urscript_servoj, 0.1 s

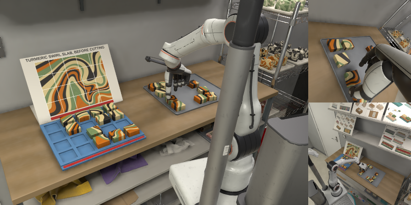R joints -11 4 119 -58 49 71, 593 13 64, -1 1 -100, 74 -68 -1, 53, tips 21 16 177, 21 117 178, 9 62 105, -14 57 94, -30 55 85. Torso joints 461. Base. Camera -507 507 724, 80 -29 -52, -32 -95 4
servoj([-0.1977, 0.0754, 2.0794, -1.0097, 0.8620, 1.2456])
rq_move(157)
set_thumb([0.021, 0.016, 0.177])
set_index([0.021, 0.117, 0.178])
set_middle([0.009, 0.062, 0.105])
set_ring([-0.014, 0.057, 0.094])
set_little([-0.030, 0.055, 0.085])
set_torso([0.461])
set_base([0.000, 0.000, 0.0000])

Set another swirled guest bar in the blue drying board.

servoj([-0.2013, 0.0778, 2.0845, -1.0284, 0.8617, 1.2633])
rq_move(156)
set_thumb([0.021, 0.015, 0.177])
set_index([0.022, 0.117, 0.178])
set_middle([0.009, 0.061, 0.105])
set_little([-0.030, 0.056, 0.084])
set_base([0.000, 0.000, -0.0001])
